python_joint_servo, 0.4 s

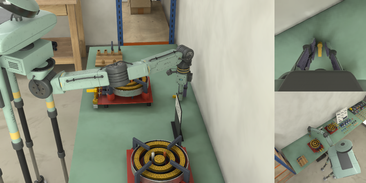R joints -11 103 -101 51 107 -90 55, 774 396 25, 0 0 -100, 9 -100 0, 30. Torso joints 620. Base. Camera 1183 -987 1005, -36 75 -56, 90 43 -1
arm.servo_j([-0.190, 1.796, -1.763, 0.885, 1.862, -1.569, 0.968])
arm.gripper.move(0.030)
torso.move(0.620)
base.move(0.000, 0.000, 0.000)

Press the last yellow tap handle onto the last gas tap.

arm.servo_j([-0.188, 1.784, -1.763, 0.893, 1.853, -1.558, 0.973])
